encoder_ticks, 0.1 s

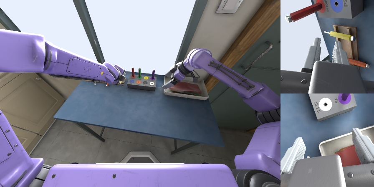R joints 89 57 102 104 -55 -86 -1, 545 -164 109, 23 44 -87, 94 -32 9, 93. L joints 154 3 19 114 -110 -16 0, 597 120 107, 73 -11 -68, -54 53 -66, 26. Torso joints 609. Base. Head 0 52. Camera 125 0 517, 62 0 -79, 0 -100 0
3056,2699,3213,3233,1419,1070,2035,93,3804,2081,2264,3346,795,1862,2050,26,609,0,0,2048,2048,2640

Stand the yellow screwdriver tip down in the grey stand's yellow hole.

3056,2699,3213,3233,1419,1070,2035,93,3787,2104,2265,3351,705,1842,2010,26,609,0,0,2048,2046,2641
